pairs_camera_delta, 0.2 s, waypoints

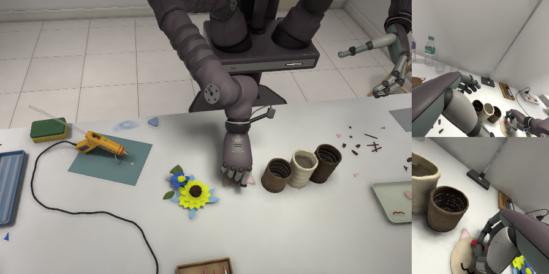R 91 112 837, -5 64 77, 5 77 -63, 0, tips 17 31 121, 18 49 122, 7 36 68, -9 35 60, -23 34 53. L 384 -165 739, -82 54 16, -41 -76 50, 114, tips 15 24 137, 21 -109 141, 4 -109 141, -13 -110 136, -28 -111 118. Camera 722, 5 -64 -77

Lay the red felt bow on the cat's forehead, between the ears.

R: position x=-1 y=+8 z=+3 rotation rx=-0.5 ry=+0.0 rz=+0.0 grip=+1 thumb thumb_x=+0 thumb_y=+2 thumb_z=-1 index index_x=+0 index_y=-3 index_z=-2 middle middle_x=+0 middle_y=+1 middle_z=-1 ring ring_x=+0 ring_y=-1 ring_z=+0 little little_x=+0 little_y=+0 little_z=+0 | L: position x=+0 y=+0 z=+0 rotation rx=-0.1 ry=+0.0 rz=+0.0
